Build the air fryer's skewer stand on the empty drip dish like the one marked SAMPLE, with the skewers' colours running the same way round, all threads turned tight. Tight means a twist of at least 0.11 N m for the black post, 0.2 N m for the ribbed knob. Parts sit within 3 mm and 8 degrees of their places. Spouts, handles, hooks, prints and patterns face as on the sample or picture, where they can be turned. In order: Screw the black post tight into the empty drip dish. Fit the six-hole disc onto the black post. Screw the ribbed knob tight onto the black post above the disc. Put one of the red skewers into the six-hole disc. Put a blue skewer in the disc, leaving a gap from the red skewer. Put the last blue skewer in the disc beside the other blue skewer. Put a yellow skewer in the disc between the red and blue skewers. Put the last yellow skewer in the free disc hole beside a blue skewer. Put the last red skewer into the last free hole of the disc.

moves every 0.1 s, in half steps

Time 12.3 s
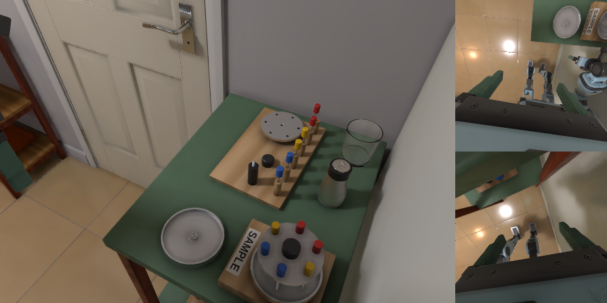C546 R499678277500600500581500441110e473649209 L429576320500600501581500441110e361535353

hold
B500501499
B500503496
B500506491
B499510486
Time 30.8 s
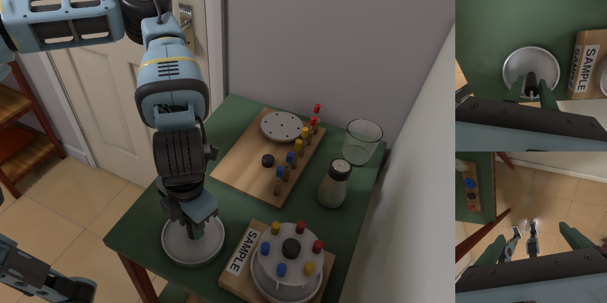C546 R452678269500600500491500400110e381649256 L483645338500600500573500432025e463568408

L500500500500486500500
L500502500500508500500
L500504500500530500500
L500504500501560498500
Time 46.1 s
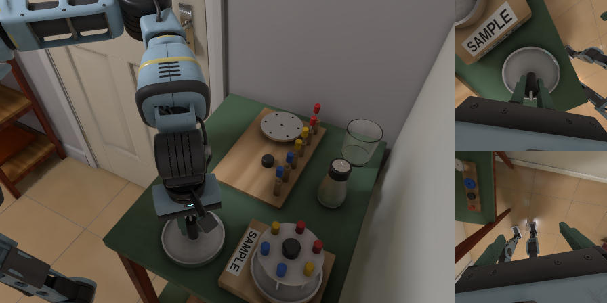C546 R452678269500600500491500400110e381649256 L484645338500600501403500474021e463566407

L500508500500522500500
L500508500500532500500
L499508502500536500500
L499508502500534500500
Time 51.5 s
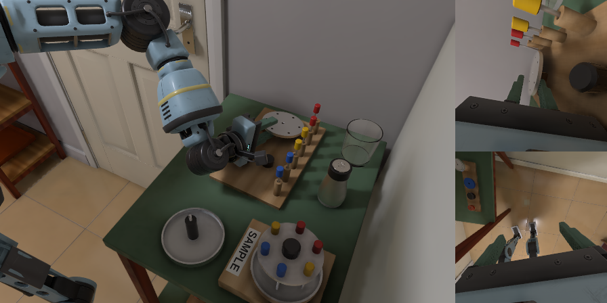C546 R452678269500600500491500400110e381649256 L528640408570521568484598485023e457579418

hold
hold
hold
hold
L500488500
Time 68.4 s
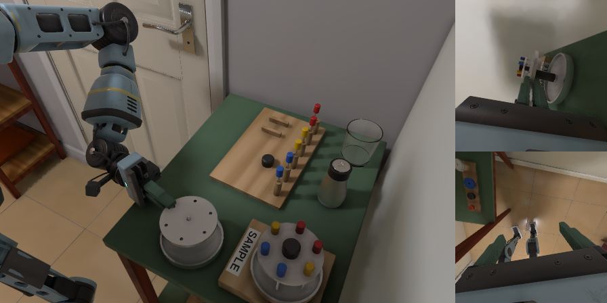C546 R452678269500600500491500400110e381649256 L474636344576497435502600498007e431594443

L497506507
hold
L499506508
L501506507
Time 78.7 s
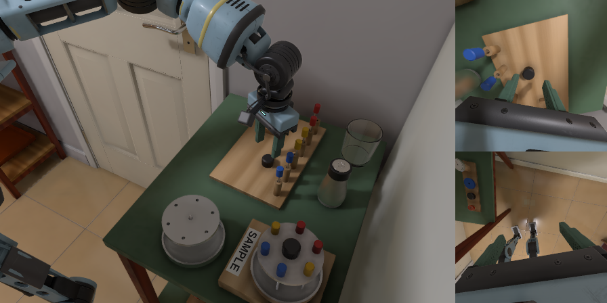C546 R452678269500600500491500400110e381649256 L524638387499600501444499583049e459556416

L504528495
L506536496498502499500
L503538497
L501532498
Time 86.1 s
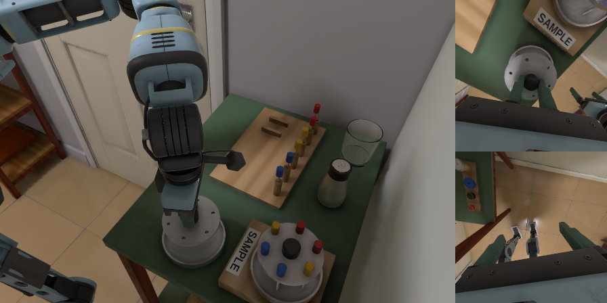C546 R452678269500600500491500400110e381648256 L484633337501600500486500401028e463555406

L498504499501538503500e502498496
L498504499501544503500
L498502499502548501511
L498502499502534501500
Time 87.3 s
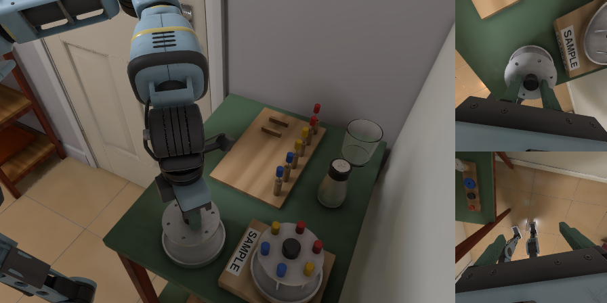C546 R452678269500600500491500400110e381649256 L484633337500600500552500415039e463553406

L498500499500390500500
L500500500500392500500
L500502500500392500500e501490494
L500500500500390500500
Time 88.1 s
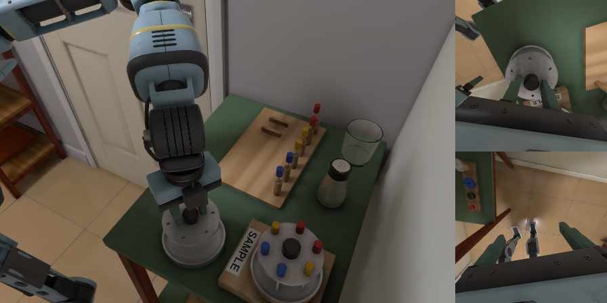C546 R452678269500600500491500400110e381649256 L484633337500600500581500558039e463550404

L500500500501390498500
L500500500500390500500e499486493
L500500500500390500500
L500500500501392498500
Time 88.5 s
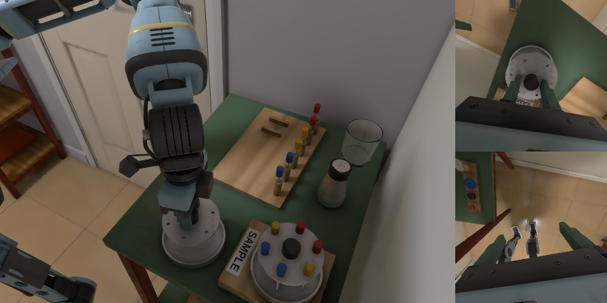C546 R452678269500600500491500400110e381649256 L484633337500600500512500599039e462547403

L500502500500390500500
L500500500500390500500
L502500501502396501500e499486491
L500500500502414501500
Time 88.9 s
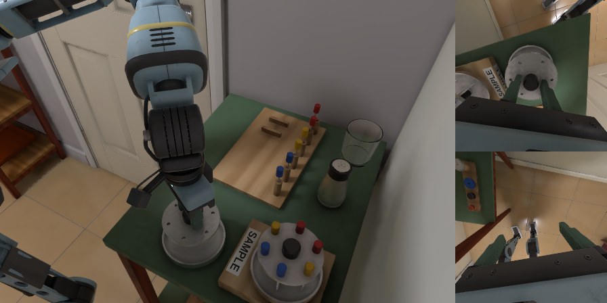C546 R452678269500600500491500400110e381649256 L484633337500600500438500578039e462545402

L500498500500436500461
L499500502500462500500
hold
L500504500500510500500
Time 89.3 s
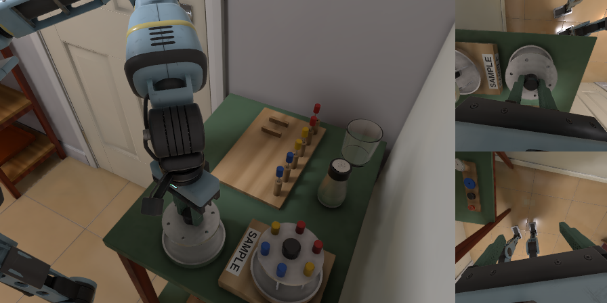C546 R452678269500600500491500400110e381649256 L484633337500600500422500562028e462544402

L500504500500532500500
L500506500500558500500
L500506500500582500500e502508501
L500506500500596500500
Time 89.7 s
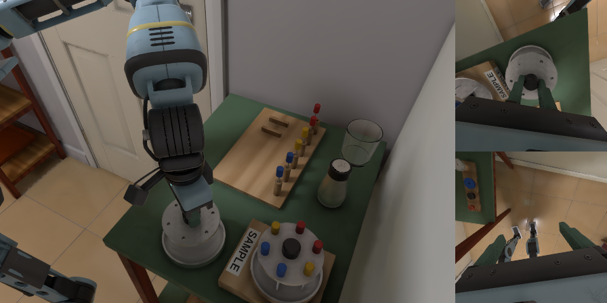C546 R452678269500600500491500400110e381649256 L484633337500600500459500591028e462545402

L500506500500602500500
L500506500500604500500
L500506500499606502500e501510503
L500506500499606502500
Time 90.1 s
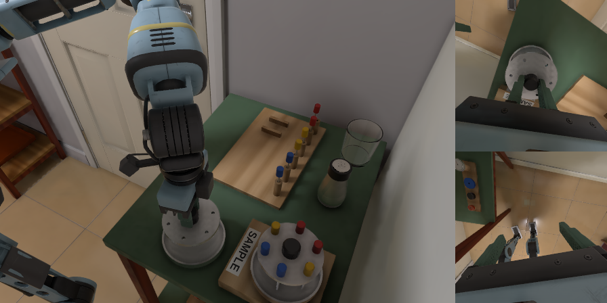C546 R452678269500600500491500400110e381649256 L484633337500600500534500594028e462547403

L500506500500600500500
L500506500499576502500
L500506500499550502500
L500506500500538500500
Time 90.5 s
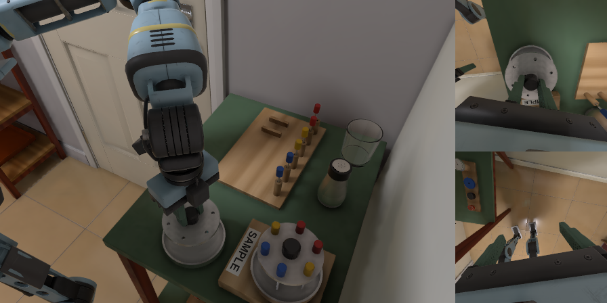C546 R452678269500600500491500400110e381649256 L484633337501600500575499566028e462549404

L500506500499536502500
L500506500499536502500
L500506500500542500500
L500506500499566502500e501502498
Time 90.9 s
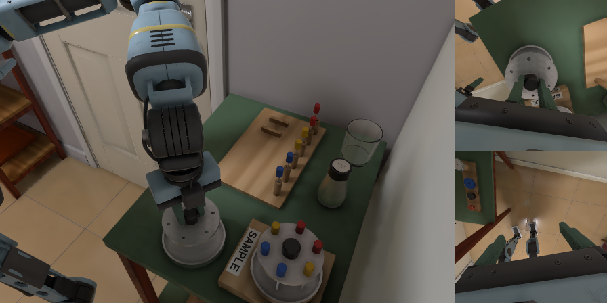C546 R452678269500600500491500400110e381649256 L484633337501600500591499541028e462550405

L500506500499590502500
L498506499499600502500
L498506499499604502500
L498506499499604502500
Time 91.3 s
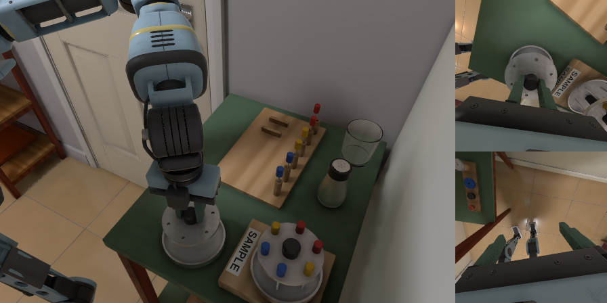C546 R452678269500600500491500400110e381648256 L484633337501600500595499468028e463551405

L498506499501606503500e502508501
L498506499501606503500
L498506499499604502500
L498506499501604503500e502504496
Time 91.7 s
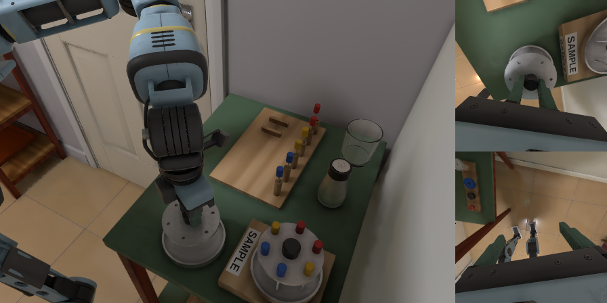C546 R452678269500600500491500400110e381649256 L484633337501600500546499411028e463553406

L498506499502606501500
L498506499499604502500
L498506499501600503500
L498506499502584501500
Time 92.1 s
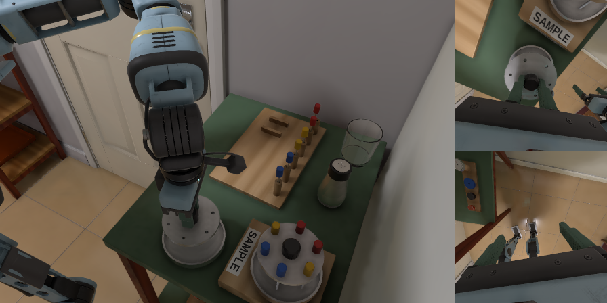C546 R452678269500600500491500400110e381649256 L484633337500600500474500403028e463554406

L498506499502562501500
L498506499502534501500
Le502496496
L498506499502504501500
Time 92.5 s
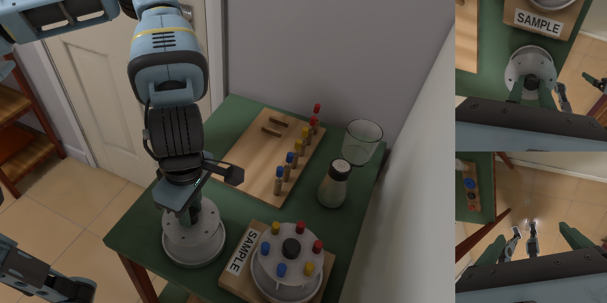C546 R452678269500600500491500400110e381649256 L484633337500600500455500411028e463555406

hold
hold
L498504499502506501511
L498502499
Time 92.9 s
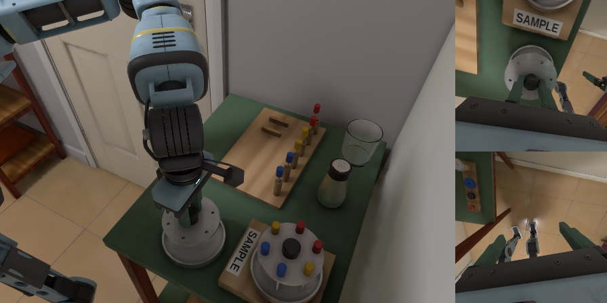C546 R452678269500600500491500400110e381649256 L484633337500600500453500412036e463554406

L500502500502484501500
L500498500500454500500
L500500500500424500500
L500500500500404500500e499492497
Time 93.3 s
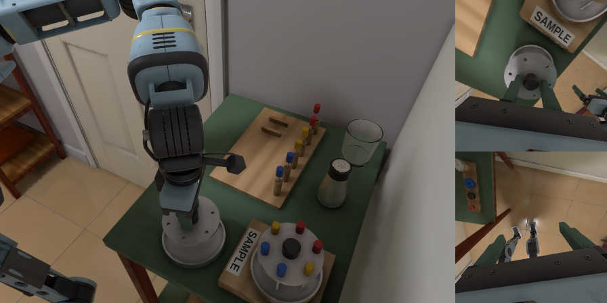C546 R452678269500600500491500400110e381649256 L484633337500600500493500400039e463555406

L500500500500394500500
L500500500500390500500
L499504502502390501500e502496496
L500500500500392500500
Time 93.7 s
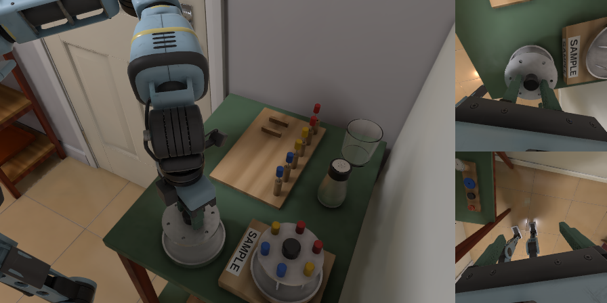C546 R452678269500600500491500400110e381649256 L484633337500600500568500427039e463553405

L500498500501390498500e500488496
L500498500501390498500
L500500500500390500500
L500502500500390500500e500492496
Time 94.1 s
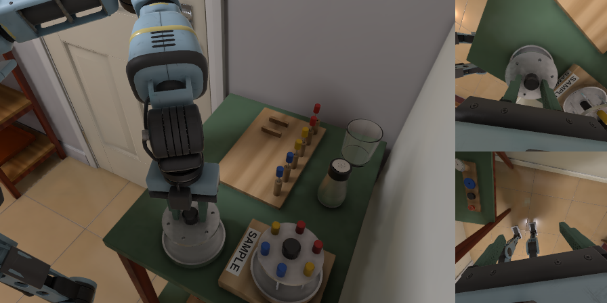C546 R452678269500600500491500400110e381649256 L484633337500600500600500501039e463551405

L502502501500392500500
L500500500500390500500
L500500500500390500500e500490496
L500500500501390498500
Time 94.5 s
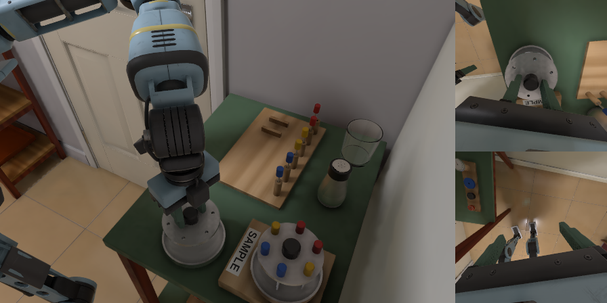C546 R452678269500600500491500400110e381649256 L484633337500600500567500574039e463549404

L500500500501392498500
L500500500500390500500e499486493
L500500500500390500500
L500500500500390500500
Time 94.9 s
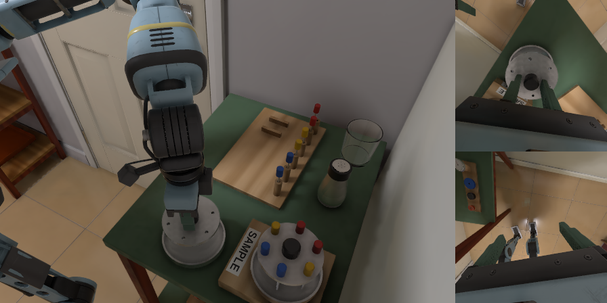C546 R452678269500600500491500400110e381649256 L484633337500600500491500600039e462546403

L498502499500390500500
L500500500500394500500e499488493
L500500500500414500500
L500500500500438500500
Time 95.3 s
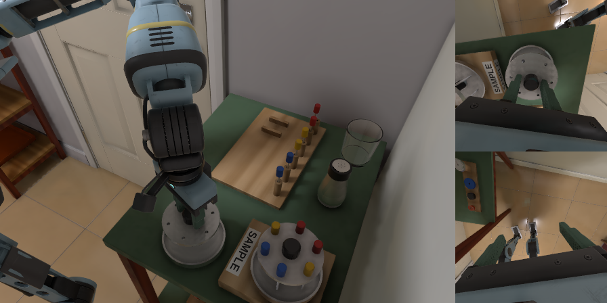C546 R452678269500600500491500400110e381649256 L484633337500600500429500570039e462544402

L500502500502466501500
hold
hold
L500500500500502500461
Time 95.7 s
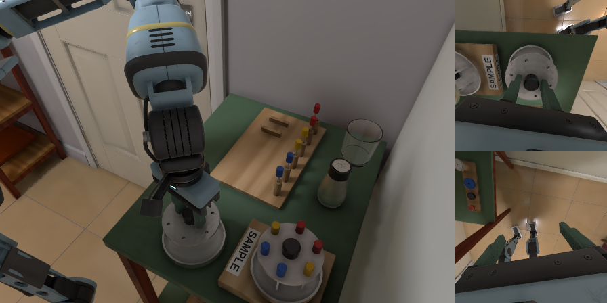C546 R452678269500600500491500400110e381649256 L484633337500600500422500563039e462544401

hold
hold
hold
L500500500500502500500
L500504500500514500500
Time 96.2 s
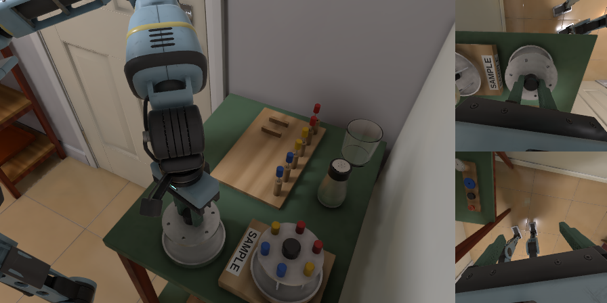C546 R452678269500600500491500400110e381649256 L484633337500600500423500564028e462544401

L500508500500534500500
L500508500499560502500e501506503
L500508500499582502500
L500508500500594500500
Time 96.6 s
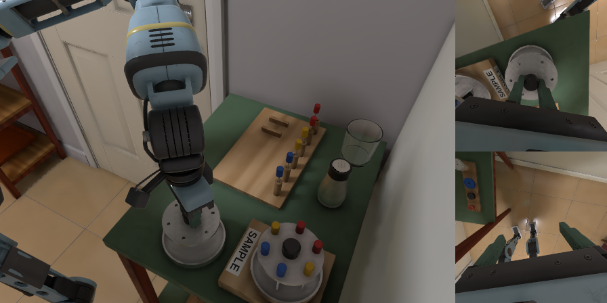C546 R452678269500600500491500400110e381649256 L484633337500600501455500589028e462545402

L500508500499602502500
L500508500499604502500
L500508500499602502500e502508501
L500508500499604502500
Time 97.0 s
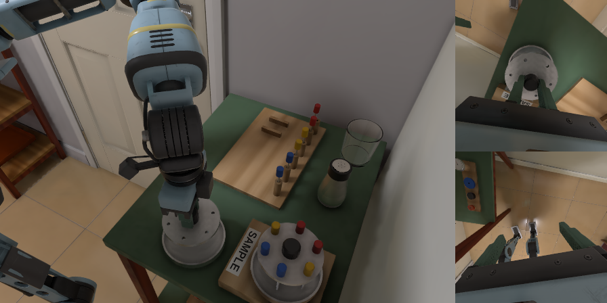C546 R452678269500600500491500400110e381649256 L484633337501600500529500596028e462548403

L500508500499604502500
L500508500499604502500
L500508500499604502500
L498508499501604503500e503510499
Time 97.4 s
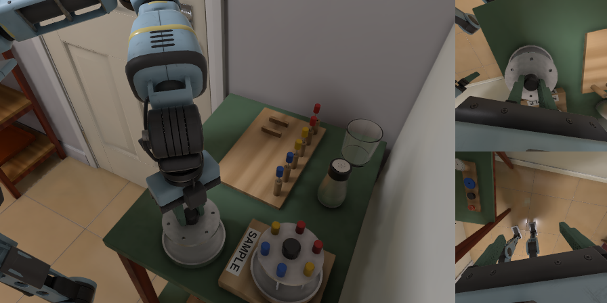C546 R452678269500600500491500400110e381649256 L484633337501600500588499548028e463550405

L498508499501604503500e502504496
L498508499501602503500
L498508499501602503500
L498508499501604503500
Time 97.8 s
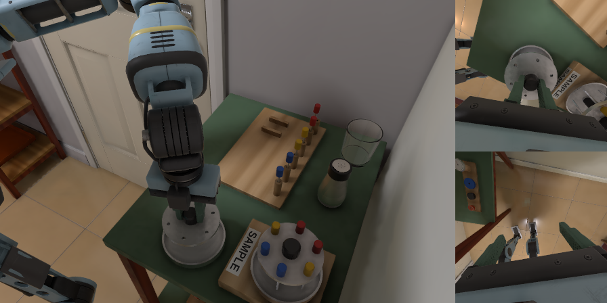C546 R452678269500600500491500400110e381649256 L484633337501600500596499474028e463551405

L498510499501604503500e503510499
L498510499501604503500e503508499
L498510499502602501500e503510499
L498510499502604501500e502512501
